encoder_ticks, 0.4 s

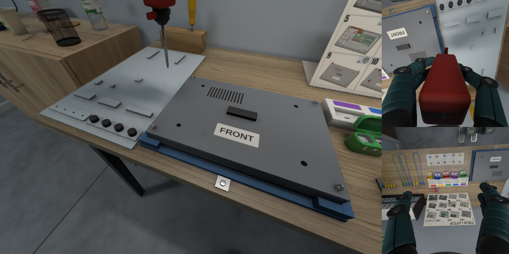R joints 150 92 -101 89 -61 115 119, 398 -388 484, 0 0 -100, 0 100 0, 126, tips 0 -75 146, 12 74 147, -12 74 147. L joints 86 64 -53 110 -88 101 140, 453 196 225, 1 0 -100, 25 97 0, 35, tips 0 26 144, 12 -26 146, -12 -26 146. Torso joints 454. Base. Head 22 49. Camera 179 29 237, 61 24 -75, 37 -93 0
3750,3097,894,3062,1355,3354,3405,126,0,-75,146,12,74,147,-12,74,147,3022,2777,1445,3299,1049,3193,3638,35,0,26,144,12,-26,146,-12,-26,146,454,0,0,2048,2295,2603

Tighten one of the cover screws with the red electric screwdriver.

3750,3096,894,3063,1355,3354,3404,126,0,-75,146,12,74,147,-12,74,147,2996,2795,1467,3560,1096,3181,3792,20,0,-18,118,12,13,127,-12,13,127,454,0,0,2048,2295,2603
